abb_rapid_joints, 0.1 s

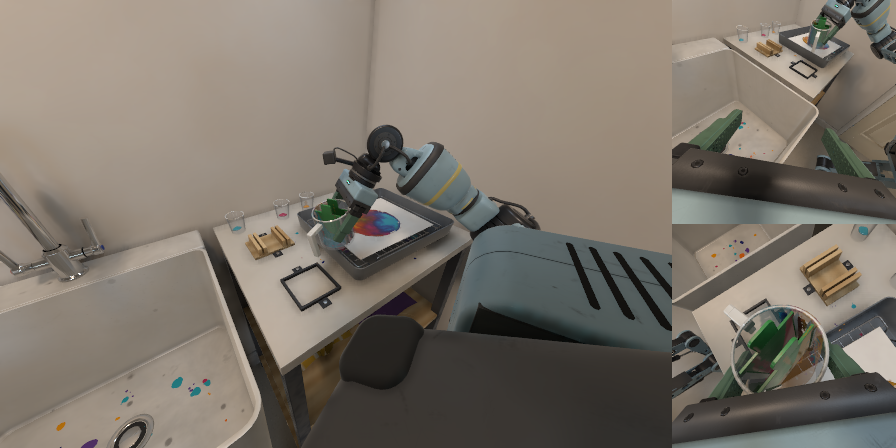R joints 28 76 32 114 -80 93 -26, 433 -453 125, 37 34 -87, 74 -67 5, 88. L joints 76 30 -17 125 -90 86 -11, 448 86 165, 14 -86 -50, -99 -17 1, 110. Torso joints 332. Base. Head -58 32. Camera 186 -76 405, 46 -72 -52, -84 -54 0
T_ROB_R: MoveAbsJ [28.3,75.9,32.3,113.6,-80.4,93.5,-26.4], vmax, fine, tool0;
T_ROB_R: g_MoveTo 87.6;
T_ROB_L: MoveAbsJ [76.2,30.0,-17.4,125.5,-90.2,86.4,-11.3], vmax, fine, tool0;
T_ROB_L: g_MoveTo 110.0;
Set_torso [332.2];
Set_base [0.0,0.0,0.0];
Set_head [-57.6,31.7];

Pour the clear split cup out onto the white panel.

T_ROB_R: MoveAbsJ [27.2,70.2,32.3,126.1,-87.9,85.4,-7.0], vmax, fine, tool0;
T_ROB_R: g_MoveTo 81.7;
Set_base [-0.1,0.0,0.0];
Set_head [-57.4,31.7];
